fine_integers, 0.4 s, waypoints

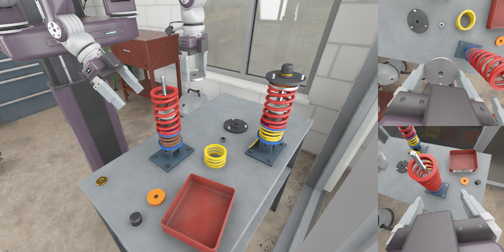R 374 -36 250, 56 27 -79, 44 -90 1, 94. L 420 199 256, 0 -1 -100, 3 -100 1, 80. Base. Camera 838 -279 479, -57 59 -57, 74 67 -4
37416,-3597,25001,-27681,-6494,-9638,9372,42022,19885,25559,31308,458,-4,8032,0,0,0

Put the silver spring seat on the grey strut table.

41831,2288,25000,-26367,-7405,-10815,9372,41045,26620,18066,31242,3379,3,7044,7,6,1
